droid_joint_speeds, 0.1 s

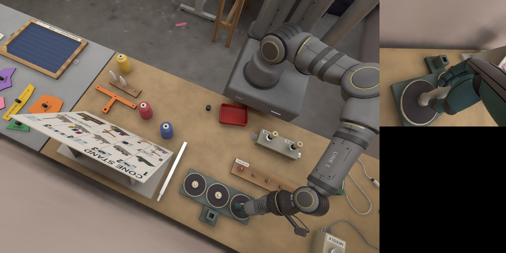R joints -61 66 -58 82 18 49 77, 556 114 81, -1 0 -100, 49 -87 -1, 26, tips 12 20 105, 18 58 106, 3 58 105. Torso joints 574. Base. Camera 620 -101 761, -35 -10 -93, -40 91 5

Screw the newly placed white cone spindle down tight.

[0.81, -1.07, 1.04, 0.83, -0.44, -1.64, -2.03, 0.69, 0.000, 0.000, 0.000, 0.000, 0.000, 0.000, 0.000, 0.000, 0.000, 0.000, 0.000, 0.000, 0.00]
